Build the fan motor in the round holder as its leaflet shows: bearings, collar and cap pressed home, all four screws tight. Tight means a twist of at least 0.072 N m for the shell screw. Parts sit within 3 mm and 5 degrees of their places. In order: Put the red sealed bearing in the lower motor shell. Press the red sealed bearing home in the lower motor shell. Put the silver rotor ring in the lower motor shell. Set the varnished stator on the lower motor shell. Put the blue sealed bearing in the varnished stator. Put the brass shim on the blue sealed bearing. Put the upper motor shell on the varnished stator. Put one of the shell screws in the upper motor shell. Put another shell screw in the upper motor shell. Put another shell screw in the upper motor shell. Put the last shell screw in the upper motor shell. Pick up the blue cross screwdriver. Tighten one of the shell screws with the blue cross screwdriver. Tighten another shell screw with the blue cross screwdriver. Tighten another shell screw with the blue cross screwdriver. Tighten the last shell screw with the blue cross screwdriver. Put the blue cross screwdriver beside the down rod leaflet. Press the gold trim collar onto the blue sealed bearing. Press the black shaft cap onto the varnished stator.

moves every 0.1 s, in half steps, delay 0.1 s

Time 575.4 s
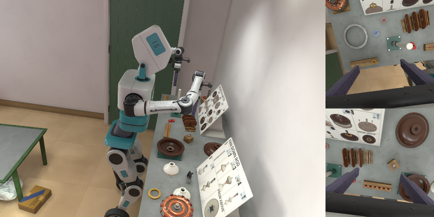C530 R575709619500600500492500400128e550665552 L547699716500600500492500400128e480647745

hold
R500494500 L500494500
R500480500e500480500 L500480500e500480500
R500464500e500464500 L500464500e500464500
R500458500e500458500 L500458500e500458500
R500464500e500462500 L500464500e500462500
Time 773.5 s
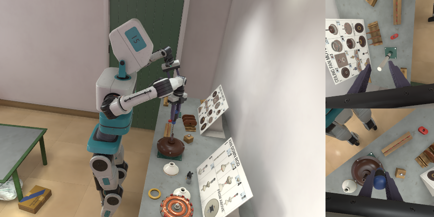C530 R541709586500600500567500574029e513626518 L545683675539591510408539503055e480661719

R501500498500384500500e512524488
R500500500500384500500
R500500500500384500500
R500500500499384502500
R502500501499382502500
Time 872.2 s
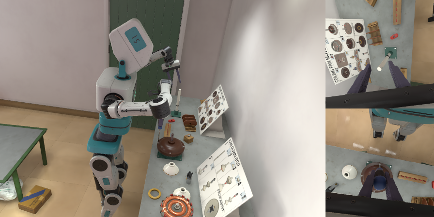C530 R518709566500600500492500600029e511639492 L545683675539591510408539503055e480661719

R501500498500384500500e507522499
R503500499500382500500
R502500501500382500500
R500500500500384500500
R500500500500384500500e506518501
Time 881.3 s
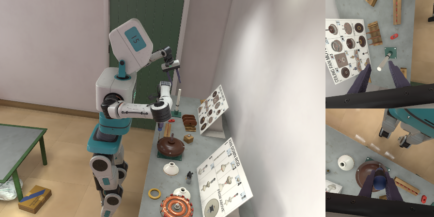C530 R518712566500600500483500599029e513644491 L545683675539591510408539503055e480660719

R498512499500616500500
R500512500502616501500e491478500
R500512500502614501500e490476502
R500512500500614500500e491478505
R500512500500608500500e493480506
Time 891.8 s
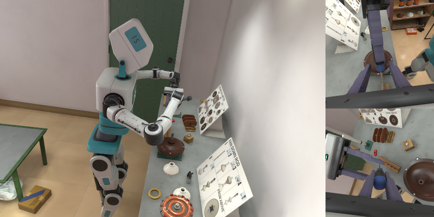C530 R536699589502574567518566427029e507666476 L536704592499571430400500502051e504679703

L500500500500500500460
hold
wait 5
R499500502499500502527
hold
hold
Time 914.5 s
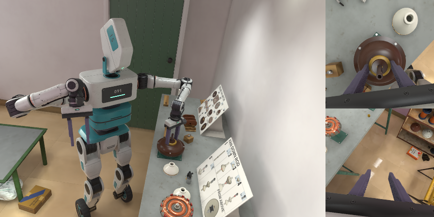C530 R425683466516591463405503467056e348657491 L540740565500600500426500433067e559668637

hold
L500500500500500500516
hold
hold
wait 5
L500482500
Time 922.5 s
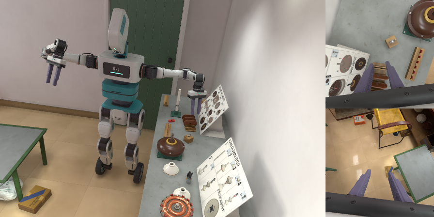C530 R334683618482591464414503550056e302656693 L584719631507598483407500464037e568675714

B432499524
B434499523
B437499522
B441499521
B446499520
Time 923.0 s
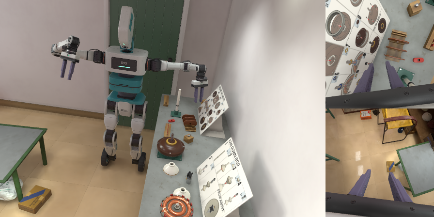C530 R348683646485591462409503542056e309656717 L596719681508598483411500455037e572675762

B451499517
L500500496 B457499515
L499500497 B464499513
B471500511
B479500508
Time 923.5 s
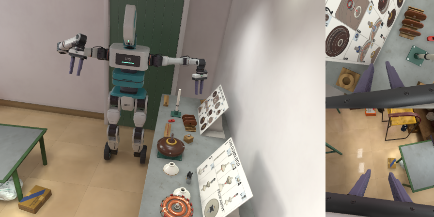C530 R356683666488591461407503536056e313656734 L601719717509598484414500450037e572675795

B486500505
hold
hold
hold
hold
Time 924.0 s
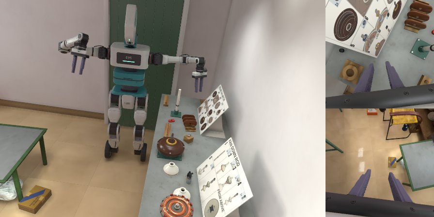C530 R358683671489591461406503535056e314656738 L602719726510598484414500448037e572675804

hold
hold
hold
L521506508500498500500
L544514519498496499500
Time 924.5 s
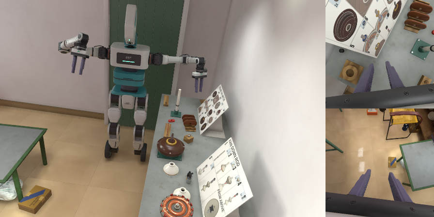C530 R358683670489591461406503535056e314656738 L602719725510598484414500448037e572675804

L568524530498494499500
L588528535498492499500
L598532537497492496500e502506496
L600534536497492496500e505512489
L603536531497490496500
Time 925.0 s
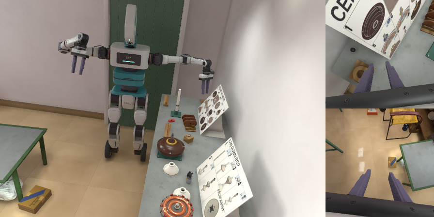C530 R358683671489591461406503535056e314657738 L621725733511598483418499443037e572675805

L603540526498490495500
L596548521498490495500
L585552516498492495500
L561546511497494496500
L539536507499496497500
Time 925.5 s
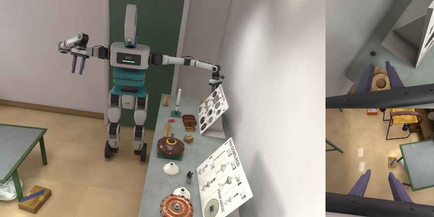C530 R358683671489591461406503535056e314656738 L647737740514597482423499437037e577676795

L519518502
hold
L500500500
hold
L501504498
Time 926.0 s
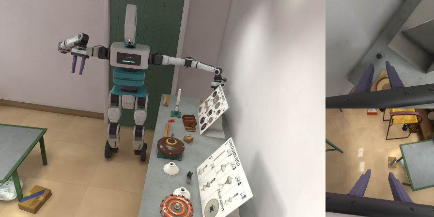C530 R358683671489591461406503535056e314656738 L652742740515597482424500435037e578677792

L506514492
L511526485
L516538479
L520548476
L516550481
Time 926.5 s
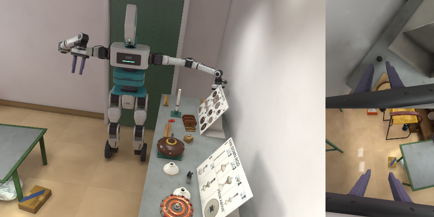C530 R358683671489591461406503535056e314656738 L654748738515597482424500435037e579677788

L510546487
L508538493
L507526494
L504514497
hold
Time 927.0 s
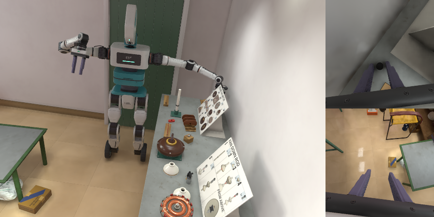C530 R358683671489591461406503535056e314656738 L658759734515597482424500435037e581679780

hold
L499498502500500500473
hold
L500500500
hold
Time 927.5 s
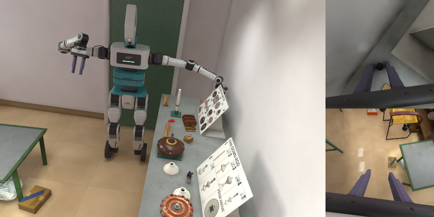C530 R358683671489591461406503535056e314656738 L658759734515597482424500435037e581679780

hold
hold
hold
hold
L496482503
L491460509
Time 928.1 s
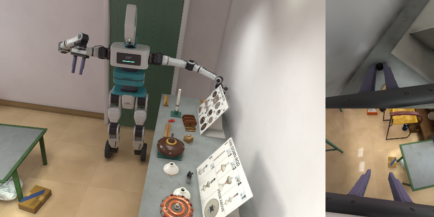C530 R358683671489591461406503535056e314656738 L658759734515597482424500435021e581679780

L482440520e487498547
L474426527
L465418523500498500500
L456416510
L446418497
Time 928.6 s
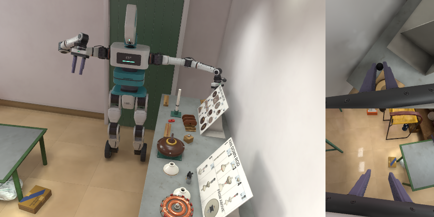C530 R358683671488591461406503535056e314656738 L651740739516597482424500435021e578677792

L437422488501498503500
L434428480
L433430473501498503500e495494511
L435434460e501496498
L441438448499498502500
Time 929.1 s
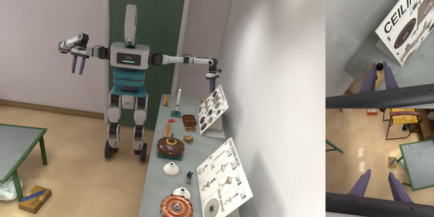C530 R358683671488591461406503535056e314657738 L634719735517597482425501433021e574674800

L453446431499498502500
L465456419501498503500
L478464415499498502500
L487472419
L495480436500498500500
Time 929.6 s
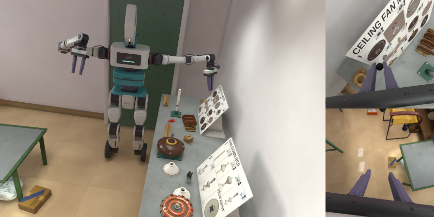C530 R358683670488591461406503535056e314656738 L624706715516597483427500432021e579670790

L498486457
L499494479
L501498494498500499500
hold
L500500500
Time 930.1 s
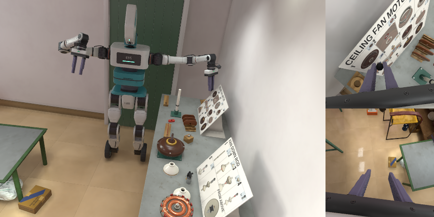C530 R358683671489591461406503535056e314656738 L624704707517597483427500431021e582668781

B501500499
B504500493
B510500481
R498502499 L497500496 B517500467
B524499455
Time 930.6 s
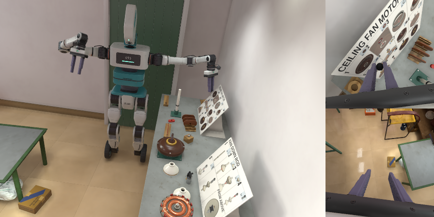C530 R354683672487591461408503538056e313656740 L621704698516597481425500434021e582668776

L498500495 B530498444
R498500499 B534498436
B537498430
L498500499 B539497426
R499500502 B539497425
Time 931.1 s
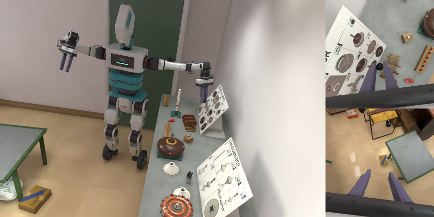C530 R330683678478591465419503559056e306657753 L595704641511597479412500453021e577668729

R497502501 B537497428
B535498433
B532498440
B527499448
L502500501 B521499459
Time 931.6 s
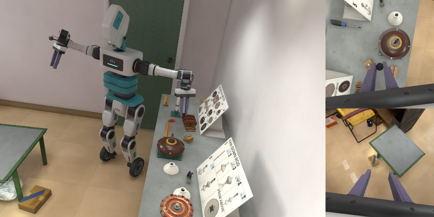C530 R305683692470591472437503577056e302657772 L552704588506597477403500477021e556668677

R502498501 B514500472
L505500504 B507500486
R503498499 L505500504
hold
L502498501
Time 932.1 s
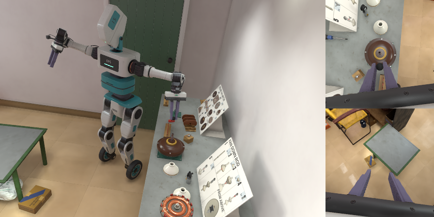C530 R300683697469591474442503582056e301656778 L539704576504597476401500484021e547668661

hold
hold
hold
L501502498
L501510487
L502522472500498500500
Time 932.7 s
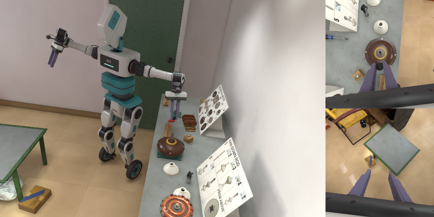C530 R300683697468591474442503582056e301656777 L539704576504597476401500484021e547668661

L503532457
L503538451500496500500
L504534458
L503522470
L502510486
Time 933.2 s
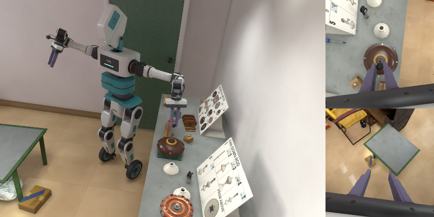C530 R300683696468591474442503582056e301656778 L540712566504597477402500482021e543667654

L500504496498500499500
hold
hold
L499520502
L499538502
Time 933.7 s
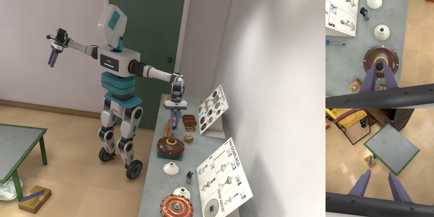C530 R300683697468591474442503582056e301656778 L540714564504597476402500482021e543667653

L499542502
L500534500
L500526500
L500522500
L500520500
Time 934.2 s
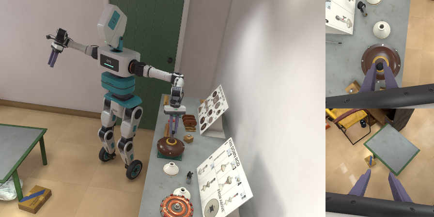C530 R300683697468591474442503582056e301656778 L540723564504597476402500482021e544667655

L500518500
L500512500
L500508500
L500510500
L500512500
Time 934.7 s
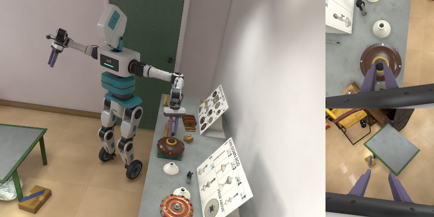C530 R300683697469591474442503582056e301656777 L540726564504597476402500482021e544667655

L500514500
L503514499
L502510501
L500506500
hold
hold
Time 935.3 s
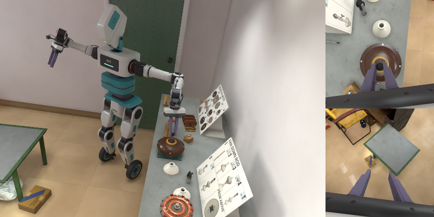C530 R300683697469591474442503582056e301657778 L540726564504597476402500482021e544667655

hold
L500500500
hold
hold
hold
L500500500500500500516
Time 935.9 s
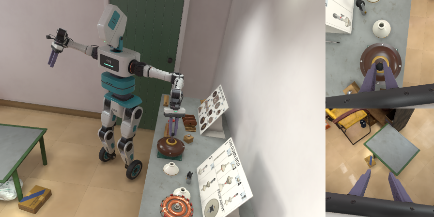C530 R300683697468591474442503582056e301656777 L540726564504597476402500482021e544667655

hold
hold
hold
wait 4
L500486504
L499470511
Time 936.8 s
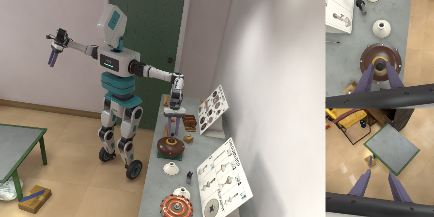C530 R300683697468591474442503582056e301656777 L540726564504597476402500482037e544667655

L499450517
L495434524
L494432532
L494440537
L494456531
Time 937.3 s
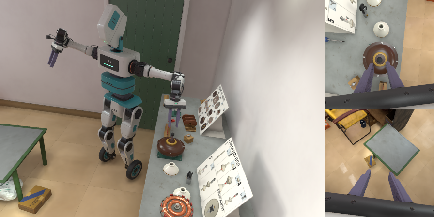C530 R300683697468591474442503582056e301656777 L539712570504597476402500482037e546666658

L497470521
L498486510
hold
L500500500
hold
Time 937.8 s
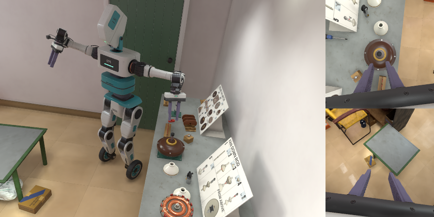C530 R300683697468591474442503582056e301656777 L538705575504597476402500482037e547666660

hold
hold
hold
hold
hold
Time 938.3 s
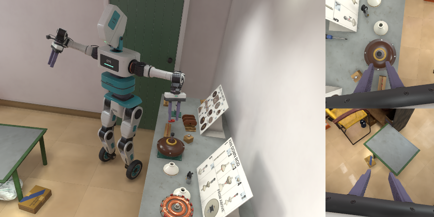C530 R300683697468591474442503582056e301656777 L538705575504597476402500482037e546666660

hold
hold
hold
hold
hold
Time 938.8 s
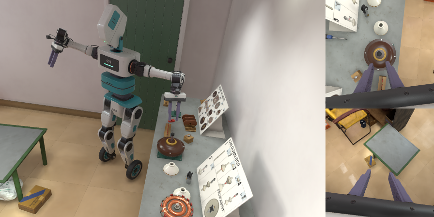C530 R300683697468591474442503582056e301656777 L538705575504597476402500482037e546666660

done
